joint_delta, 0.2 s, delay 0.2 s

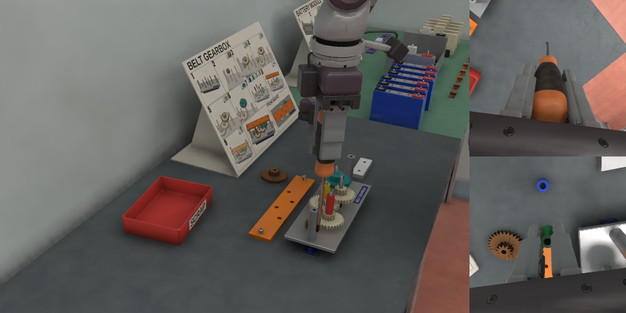R joints -11 49 28 82 0 21 -78, 473 -105 928, 2 0 -100, -100 0 -2, 14. L joints 33 -6 34 105 0 48 -1, 323 355 1181, 0 -1 -100, -53 85 0, 30. Torso joints 858. Base. Camera 127 1055 1541, 38 -79 -47, -90 -45 2

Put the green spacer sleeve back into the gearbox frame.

R431384501586499534570486 L500500500499500500500491 B500500500
